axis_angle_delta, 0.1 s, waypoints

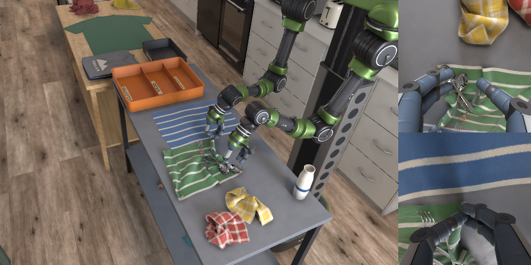R 533 -95 42, 0 0 -100, -100 8 0, 0, tips 0 -4 142, 12 4 145, -12 6 145. L 578 168 133, 0 0 -100, 99 11 0, 34, tips 0 26 146, 12 -25 147, -12 -25 147. Base. Camera 1150 924 1083, -35 -67 -65, -90 42 5

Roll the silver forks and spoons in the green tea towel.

right position: -1.5 -0.1 -1.0; rotation: -0.05 -1.00 -0.06 0.3; thumb: 0.0 1.7 -1.0; index: 0.0 -1.4 -0.7; middle: 0.0 -1.4 -0.7
left position: 0.0 0.0 0.0; rotation: 0.02 -1.00 0.04 0.3; gripper: 3.4; thumb: 0.0 0.0 0.0; index: 0.0 -0.1 0.0; middle: 0.0 0.0 0.0
base: 0.0 0.0 0.0
